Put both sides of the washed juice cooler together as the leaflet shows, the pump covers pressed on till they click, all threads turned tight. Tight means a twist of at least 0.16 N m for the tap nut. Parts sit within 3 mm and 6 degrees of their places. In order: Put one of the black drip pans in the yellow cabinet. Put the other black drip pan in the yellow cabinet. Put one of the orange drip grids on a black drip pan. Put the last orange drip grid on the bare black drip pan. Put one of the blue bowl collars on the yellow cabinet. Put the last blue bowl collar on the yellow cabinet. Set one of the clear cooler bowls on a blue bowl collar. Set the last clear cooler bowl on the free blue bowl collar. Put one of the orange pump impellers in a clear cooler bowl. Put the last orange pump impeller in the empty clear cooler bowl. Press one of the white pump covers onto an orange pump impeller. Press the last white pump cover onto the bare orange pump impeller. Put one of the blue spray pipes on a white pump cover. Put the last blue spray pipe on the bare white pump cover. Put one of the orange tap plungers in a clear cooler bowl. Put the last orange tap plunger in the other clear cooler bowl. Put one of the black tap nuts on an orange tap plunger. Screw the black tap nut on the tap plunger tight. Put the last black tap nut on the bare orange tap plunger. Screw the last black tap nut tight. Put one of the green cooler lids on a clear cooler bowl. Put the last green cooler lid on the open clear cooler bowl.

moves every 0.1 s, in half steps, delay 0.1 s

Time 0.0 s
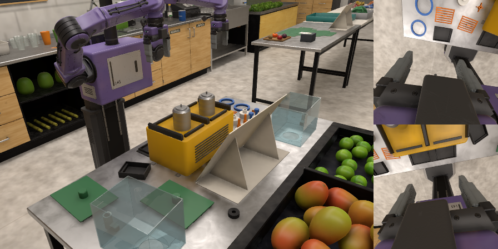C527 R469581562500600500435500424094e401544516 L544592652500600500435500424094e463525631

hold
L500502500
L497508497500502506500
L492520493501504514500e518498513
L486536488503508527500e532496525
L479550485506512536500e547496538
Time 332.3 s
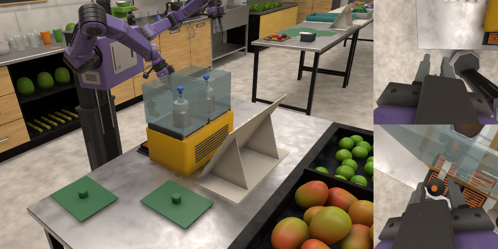C527 R486627583549587499498500400049e417537524 L548577679519596478424500435025e482567738

hold
hold
hold
R500500497500524500460
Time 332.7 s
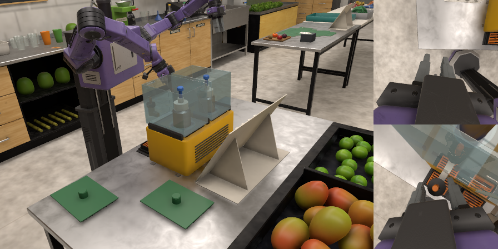C527 R486627583549587500501500400049e417538524 L548577679519596478424500435025e482567738

R500500497500552500460
R500500497500584500463
R501500496500606500500e547442623
R500500494500618500500
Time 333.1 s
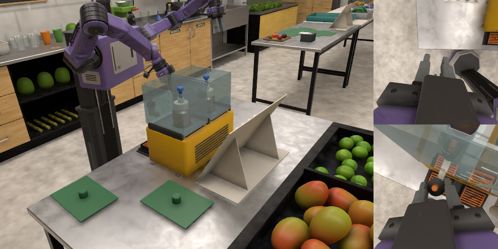C527 R486627583547587487473500404037e422531535 L548577679519596478424500435025e482567738

R497500495498624499500e544462641
R497500495498628499500
R495500496498626499500e538492625
R497500497498610499500
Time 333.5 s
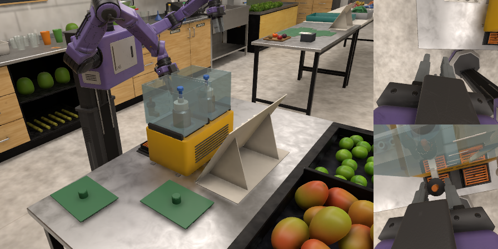C527 R486627582529587461419500441037e429526556 L548578679519596478424500435025e482567738

R497500497498588499500
R498500499498556499500
R498500499
hold
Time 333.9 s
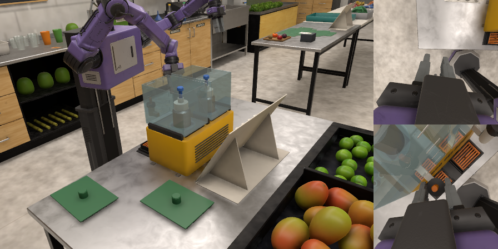C527 R485627582508587452401500483037e432526566 L548578679519596478424500435025e482567738

hold
hold
hold
R501500498500476500512e496500480
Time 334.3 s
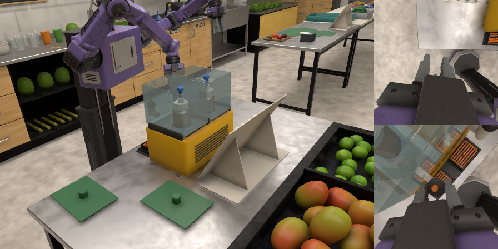C527 R485627582507587451401500485037e432526566 L548577679519596478424500435025e482567738

R501500498500450500500
R500500500500418500500e481496431
R502500501500394500500
R500500503500380500500e469508383
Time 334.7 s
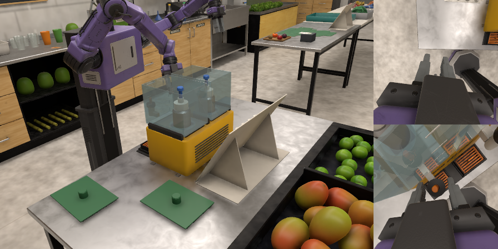C527 R486627582523587457412500453049e429526558 L548577679519596477424500435025e482567738

R502500504500374500500e462522367
R500498506500374500500
R500500506501376498500e451556352
R500498506500390497500
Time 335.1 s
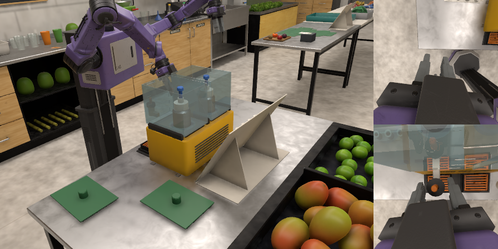C527 R486627583545587481461500408049e423530537 L548577679519596478424500435025e482567738

R500500503500412497500
R500498503500442497500e470540434
hold
hold
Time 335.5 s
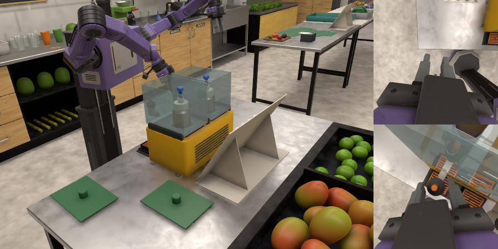C527 R486627583550587500499500400049e417537524 L548577679519596478424500435025e482567738

hold
hold
hold
R500502497500524500460
R500502497499552502460
